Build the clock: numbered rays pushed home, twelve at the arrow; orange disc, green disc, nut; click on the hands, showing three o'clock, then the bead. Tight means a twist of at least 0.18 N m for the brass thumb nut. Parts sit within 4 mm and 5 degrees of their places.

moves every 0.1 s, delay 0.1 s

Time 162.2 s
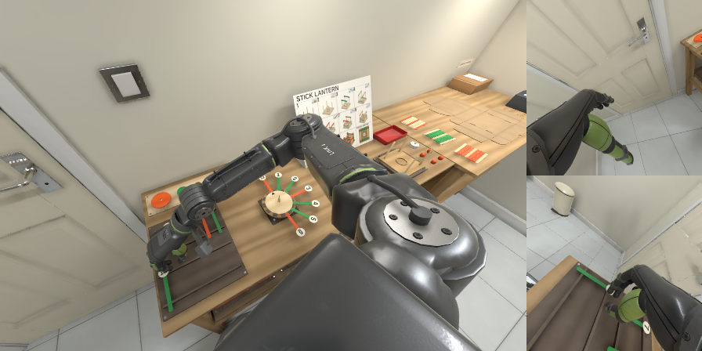C548 R437636289495600498413494451015t515532624i524561625m506561626r490540567l479539560e522571346 L361563206500600500566501425096t515512623i521394624m504394625r487393622l472396602e406568143 E459548

R492507485
R497505494
R500503499
hold
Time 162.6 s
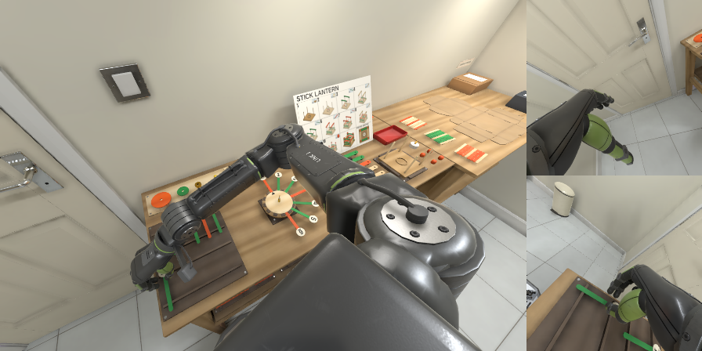C548 R435638285495600498413494451015t515532624i524561625m506561626r490540567l479539560e518575343 L361563206499600500566501425096t515512623i521394624m504394625r487393622l472396602e406568143 E459548

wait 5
R502499500
hold
R502499500
hold
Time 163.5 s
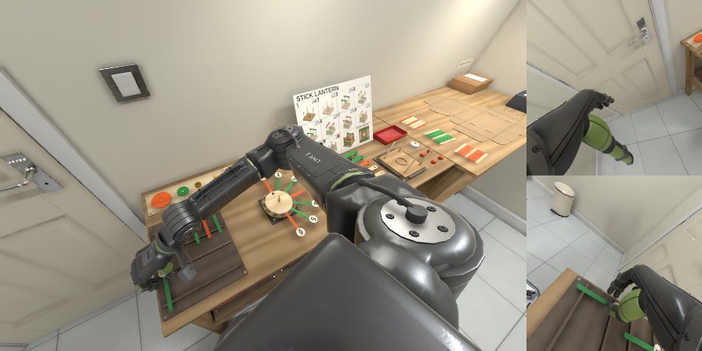C548 R435639285495600498413494451015t515532624i524561625m506561626r490540567l479539560e518575344 L361563206500600500566501425096t515512623i521394624m504394625r487393622l472396602e406568143 E459548

hold
R501500500
R501502500
R502507500
R502511500
R501513500
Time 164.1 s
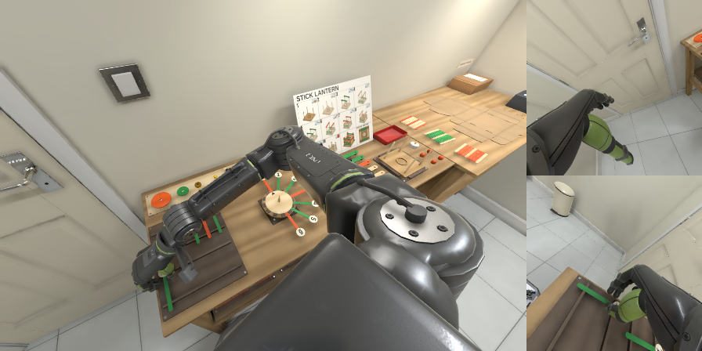C548 R435642285495600498413494451015t515532624i524561625m506561626r490540567l479539560e518576343 L361563206500600500566501425096t515512623i521394624m504394625r487393622l472396602e406568143 E459548

R501512500
R501508500
R501504499
hold
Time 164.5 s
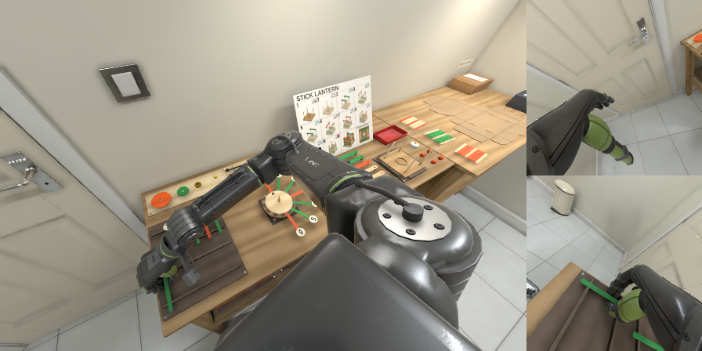C548 R435645285495600498413494451015t515532624i524561625m506561626r490540567l479539560e518578342 L361563206499600500566501425096t515512623i521394624m504394625r487393622l472396602e405568143 E459548

Rt500504501i500496501m500494500
hold
Rt500504500i500495500
Rt501506499i500496499m500497499r500500499
